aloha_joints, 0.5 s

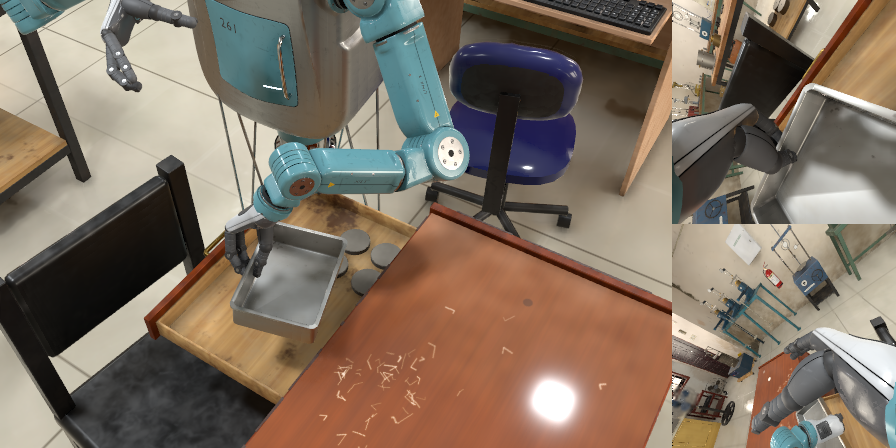R joints 89 16 -60 124 -142 74 -27, 455 117 539, 12 98 -14, 93 -16 -33, 96, tips 15 -12 123, 21 106 124, 4 106 125. L joints 22 36 -17 117 50 -81 -57, 464 231 143, 34 23 -91, -16 97 19, 0, tips 16 -41 123, 19 -54 124, 5 -51 124. Torso joints 266. Camera 1043 832 1110, -56 -40 -72, -56 83 -3
[0.382, 0.629, -0.305, 2.039, 0.875, -1.411, -0.997, 0.00, 0.016, -0.041, 0.123, 0.019, -0.054, 0.124, 0.005, -0.051, 0.124, 1.545, 0.283, -1.046, 2.161, -2.481, 1.295, -0.466, 1.00, 0.015, -0.012, 0.123, 0.021, 0.106, 0.124, 0.004, 0.106, 0.125, 0.266]

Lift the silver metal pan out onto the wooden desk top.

[0.377, 0.806, -0.133, 1.748, 1.199, -1.359, -1.434, 0.00, 0.018, -0.073, 0.105, 0.020, -0.034, 0.114, 0.005, -0.040, 0.118, 1.546, 0.283, -1.045, 2.162, -2.481, 1.297, -0.465, 1.00, 0.015, -0.012, 0.123, 0.021, 0.106, 0.124, 0.004, 0.106, 0.125, 0.266]
